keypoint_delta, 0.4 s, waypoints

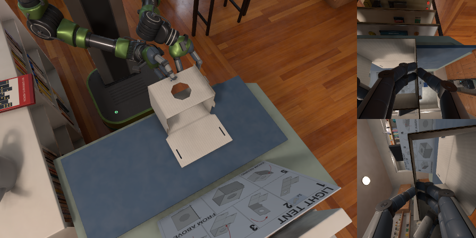R -13 684 470, 65 0 -76, 0 100 0, 0, tips 0 -7 144, 12 6 146, -12 6 146. L 64 737 512, 43 64 -64, 87 -11 47, 0, tips 0 7 144, 12 -7 146, -12 -5 146. Base. Camera 826, 1 91 42, 100 -1 0

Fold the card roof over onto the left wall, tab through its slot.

R501500500499501499499501499t500522487i500483491m500483491 L490491516504500503496501499t500504500i500496500m500496500 B500500500
